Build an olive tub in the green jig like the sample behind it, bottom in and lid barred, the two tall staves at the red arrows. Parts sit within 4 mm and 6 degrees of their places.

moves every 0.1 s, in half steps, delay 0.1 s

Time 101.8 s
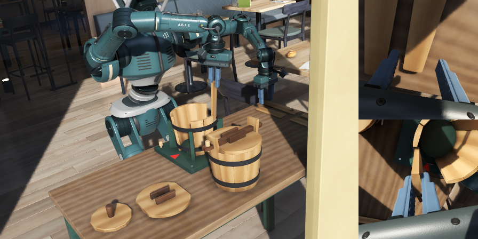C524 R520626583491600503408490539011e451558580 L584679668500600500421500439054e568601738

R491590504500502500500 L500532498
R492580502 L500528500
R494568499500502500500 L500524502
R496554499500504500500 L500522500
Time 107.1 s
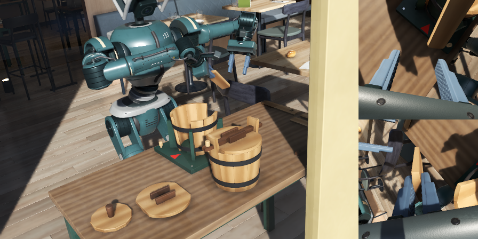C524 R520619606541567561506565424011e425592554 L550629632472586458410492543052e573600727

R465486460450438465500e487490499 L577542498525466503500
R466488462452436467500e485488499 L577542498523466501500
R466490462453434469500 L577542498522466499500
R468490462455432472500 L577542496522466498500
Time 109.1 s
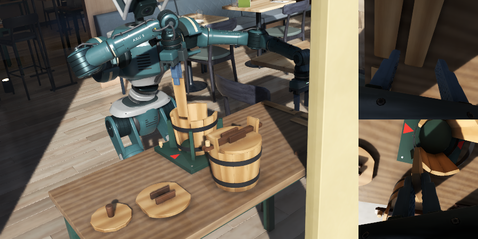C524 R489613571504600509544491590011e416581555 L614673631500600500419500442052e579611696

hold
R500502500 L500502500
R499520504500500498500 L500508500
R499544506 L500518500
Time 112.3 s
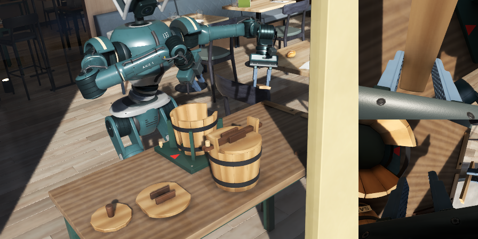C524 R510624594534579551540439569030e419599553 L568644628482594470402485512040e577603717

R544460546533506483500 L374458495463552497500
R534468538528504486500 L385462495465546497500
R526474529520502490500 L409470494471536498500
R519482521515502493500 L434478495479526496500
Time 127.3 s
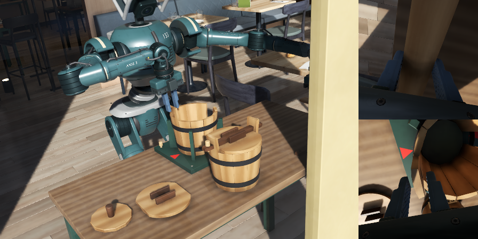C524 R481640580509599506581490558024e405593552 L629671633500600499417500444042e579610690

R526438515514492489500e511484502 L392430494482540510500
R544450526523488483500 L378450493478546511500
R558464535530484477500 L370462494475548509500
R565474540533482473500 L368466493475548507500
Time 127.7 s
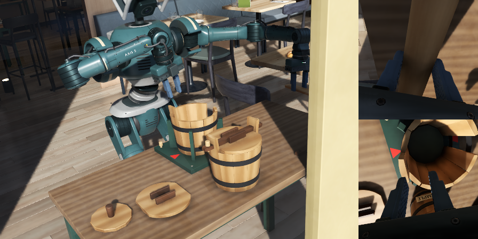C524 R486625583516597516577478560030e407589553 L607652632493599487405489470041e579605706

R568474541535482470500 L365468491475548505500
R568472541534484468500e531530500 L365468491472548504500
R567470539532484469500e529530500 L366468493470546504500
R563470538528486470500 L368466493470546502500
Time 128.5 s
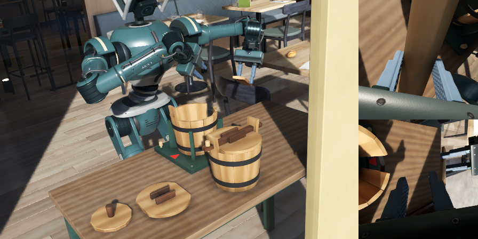C524 R513614599542567561542426552030e420603553 L552638629475588459409493541041e574603724

R523488514512496487500 L432482496484522499500
R512494508 L462490496490512500500
R504498501502500498500 L487496497
hold
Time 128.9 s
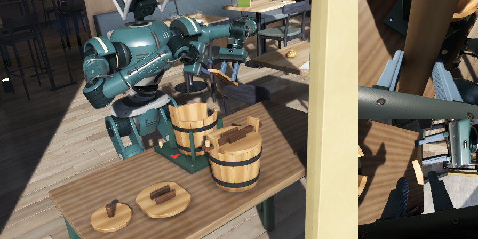C524 R518611602546557568533418547030e424608554 L537634628469582453417501556041e574603724

R500500500
R500502502
R509514514e506496501
R520526529500500500492 Le501494504
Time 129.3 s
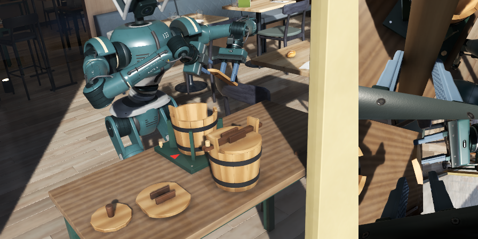C524 R518612602546557568533418547030e424608554 L537634627469582452417501556041e574603724

R528532537
R529534541
R527534539
R523528532500500498478
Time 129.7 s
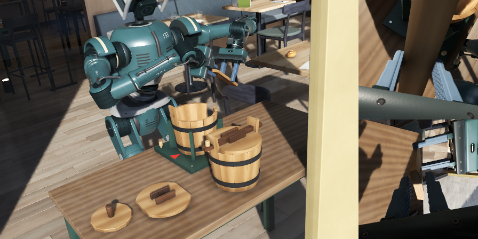C524 R524618610546557568533418547022e429609555 L537634627469582452417501556041e574602724

R512516520
hold
R501502504
R500502502500500500500 L500498498500500500512
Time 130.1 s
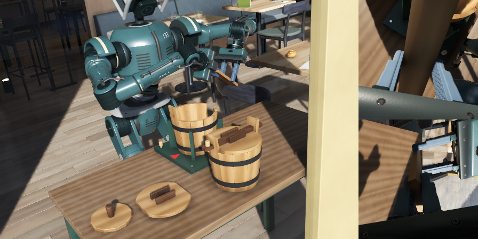C524 R526621613547557568532418547011e431611556 L537634628469582452417501556041e574602725

hold
R500500502
hold
L500498502
L506482511
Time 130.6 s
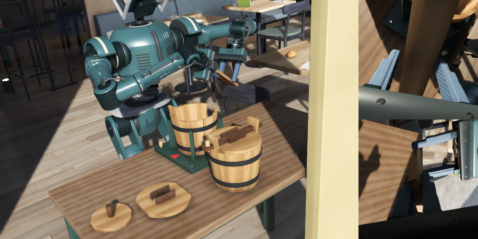C524 R526622614546557567533418547011e432611556 L537634627469582452417501556053e574602724

R500498498500500502500 L517460521
R497492496495502505500 L537442529500502500500
R494484493490504510500 L554440524500504500500
R490476490485504517500 L569482486500508500500
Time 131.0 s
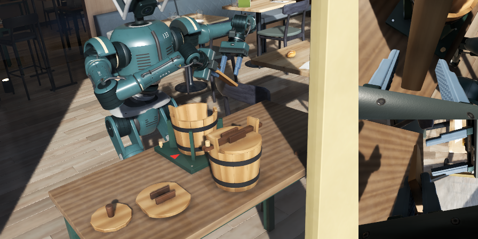C524 R526621613546559567534419548011e432610556 L541626631469582452417501556053e573600728

R489470488483506524500 L576536443500512502500
R490466484475508530500 L580566420500514502500
R489462486470510533500e530404518 L579570418498514500500e522526420
R487462488468512533500 L578570421498514500500e519528414
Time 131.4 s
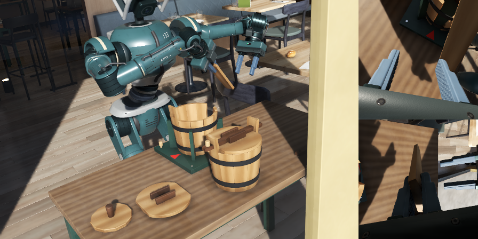C524 R524615610537574555549434556011e436597557 L556629623464582455422500563053e576603720

R488464490466514536500 L579570418498514500500e514526411
R492470491465514536500 L579572418498514500500e508530402
R493478495462514534500 L579570418498512498500
R493484495464514532500 L572580424498512498500
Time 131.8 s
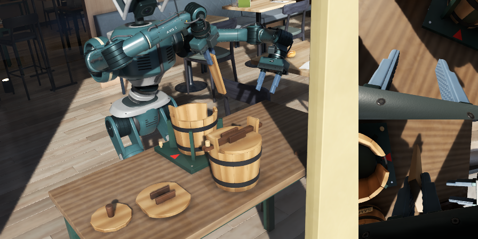C524 R522607608519593532568464564011e444577564 L573644606458581458430500571053e579609701

R495488497465514528500 L563590432498510498480
R497494496470512523500 L547602449498506500500
R496498499473510520500 L530608469500504498500
R498500498479508515500 L514594487
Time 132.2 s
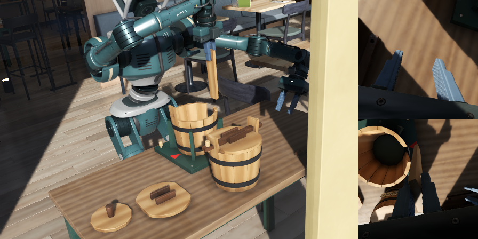C524 R521605607501600506579496561011e453566575 L587662593454580461435500576040e576617680

R498502500484506511500 L503568495500500498500
L502536498
hold
L500502500
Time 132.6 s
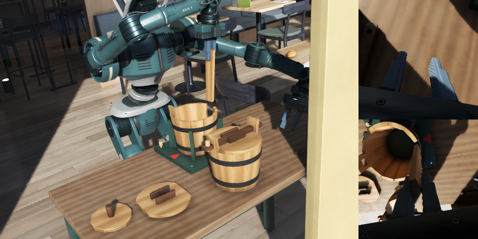C524 R520605608492599494581510557011e457564581 L589677591454580461436501577033e573623674

hold
R500502500
R500520498e497504495
R497544496500502500500e498512488
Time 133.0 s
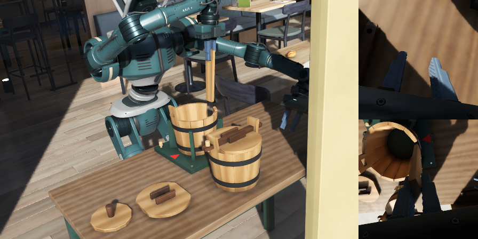C524 R520605607492599494581510558011e457564580 L589677591455580461436501577033e573623674

R495570495e498526480
R493586493e497536474
R493594493e497542474
R491594496e499542478 Le502492500
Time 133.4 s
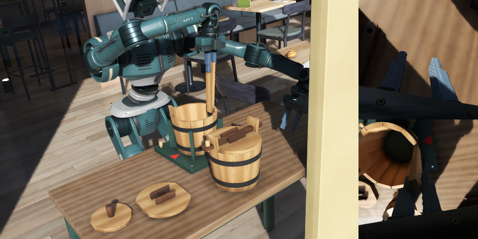C524 R519619606492599494582510557011e456569577 L589677591455580461436501577033e573623674

R493588495e500540482
R493578495e501536485
R495568495e502532489
R497556496
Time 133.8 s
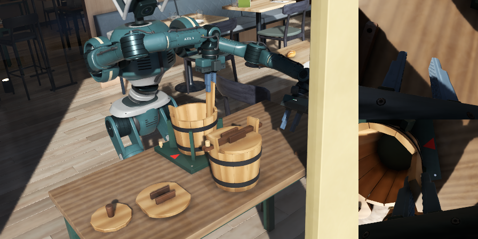C524 R517638605492599494582510557011e456577572 L589677591455580461436501577033e573622674

R498536498
R498520500500500500513
R500508500
hold
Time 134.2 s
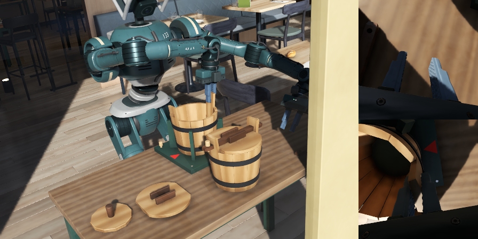C524 R517647605492599494582510557013e457582571 L589677591455580461436501577033e573622674

R500500500
R500496502
R502478502
R502452502
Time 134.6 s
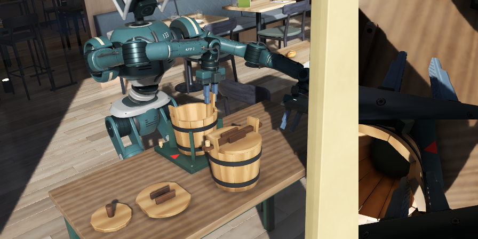C524 R517647605492599494582510557024e457582571 L589677591455580461436501577033e573622674

R502422502500502500500
R498408492500510500500e488452509
R473432459499530496500e456458483
R443470422499550494500e419478453
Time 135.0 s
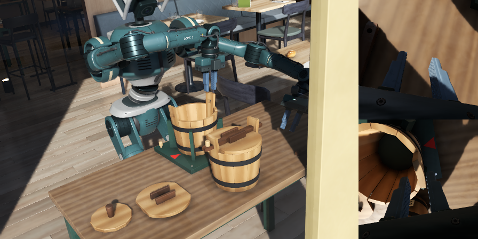C524 R517632605492600494583510554024e455575573 L589677591455580461436501577033e573622674

R426498401499560494500e400496443
R424508397499564494500e398502450
R426510399499564494500e395506456
R424510399499564494500e397510466
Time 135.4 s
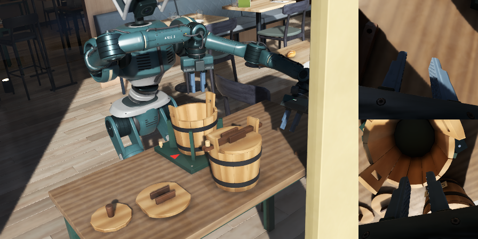C524 R504629586495600496599506516024e436573562 L589677591455580461436501577033e573622674

R424512401501564496500e401512476
R426512401501564496500e405514483
R426512399501564496500e410518488
R424514401501564496512e415520493
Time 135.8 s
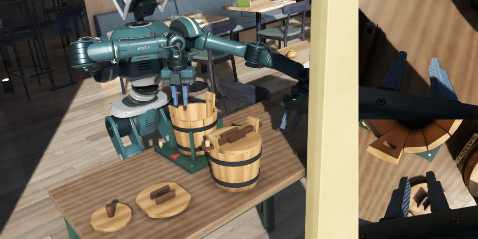C524 R487631564498600498595502469024e414575556 L589677591455580461436501577033e573622674

R422520402502564498500e420522498
R421526404500564500500e431522502
R421532406500564500500e438522505
R421536406500566500500e444520507
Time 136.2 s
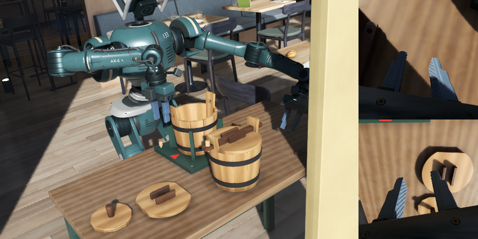C524 R471636543500600500570500429036e397580556 L589677591455580461436501577033e573622674

R420538408500566500500
R420538410498566500500
R420540410498566500500
R420540410500564500500
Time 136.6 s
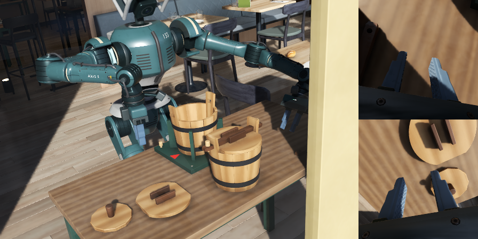C524 R453644524500600500528500404036e386585557 L589677591455580461436501577033e573622674

R420540410500564500500e490514500
R421542412500564500500
R431552422498558500500
R444564438498546502500
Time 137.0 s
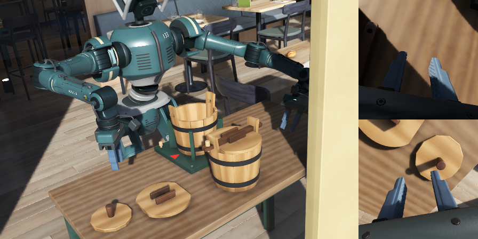C524 R436652505500600501480501402036e383589557 L589677591455580461436501577033e573622674

R468562462500528500500
R488552482500512500500
R499530496
R502510500498500500500
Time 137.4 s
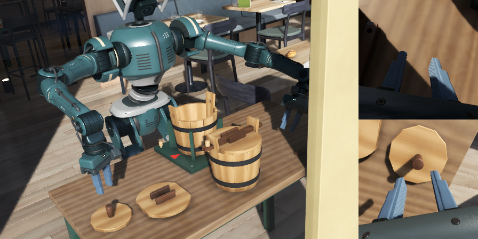C524 R428665496500600501457501410036e386595556 L589677591455580461436501577033e573622674

hold
hold
R500524502
R500548502
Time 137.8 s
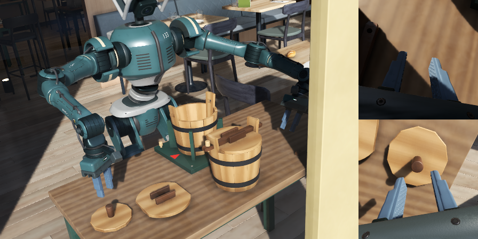C524 R428666496499600500457500410036e386596556 L589677591455580461436501577033e573622674

R500560502
R500558502e509516494
R500552502
R500542500500500500464
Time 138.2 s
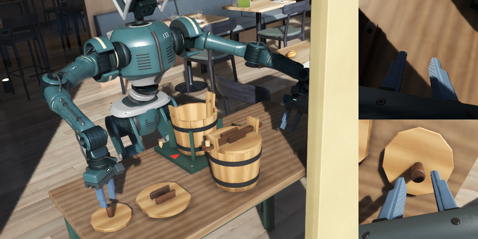C524 R428678496499600500457500410036e388600555 L589677591455580461436501577033e573622674

R500526500
hold
hold
hold
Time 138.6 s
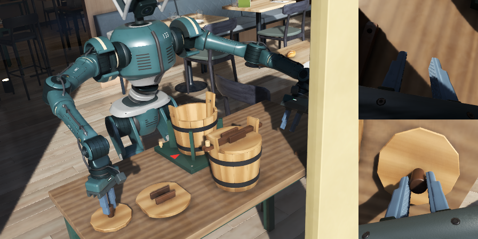C524 R428684496499600500457500410023e389602555 L589677591455580461436501577033e573622674

hold
R500494500
R500476500
R502450502
R511422514
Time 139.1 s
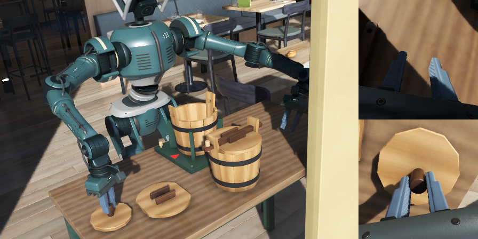C524 R428682496499600500457500410022e388602555 L589677591455580461436501577033e573622674

R521402530
R538402553e474452512
R554412573
R560420584
